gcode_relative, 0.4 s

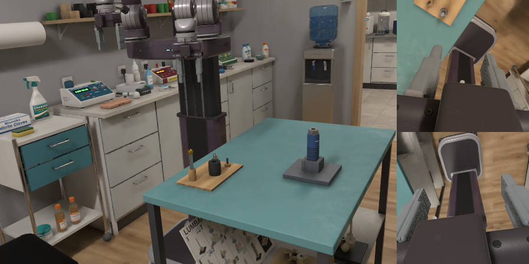R 344 -66 444, 0 0 -100, 0 -100 0, 94. L 364 302 332, -1 0 -100, 37 -93 0, 52. Base. Camera 1405 1013 537, -79 -53 -30, -53 84 -7

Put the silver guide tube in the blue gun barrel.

T1 G91 G1 X0.0 Y0.1 Z0.0
T2 G91 G1 X42.5 Y18.9 Z-72.4 A0.0 B0.3 C13.9 S43.9
